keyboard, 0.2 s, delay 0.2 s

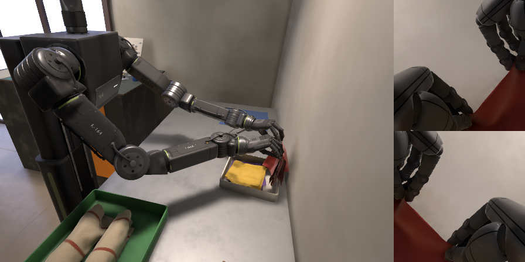R 287 418 622, 80 59 -14, 60 -80 5, 0, tips 13 32 105, 18 44 106, 4 45 105, -11 38 103, -24 40 92. L 321 418 712, 68 59 -44, -41 80 43, 0, tips 12 -35 104, 19 -43 106, 3 -44 104, -11 -39 102, -23 -40 92. Base. Camera 1383, 1 48 88, 100 -3 0

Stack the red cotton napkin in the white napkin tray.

R> d1 f10 L> d1 f9 s1 l1
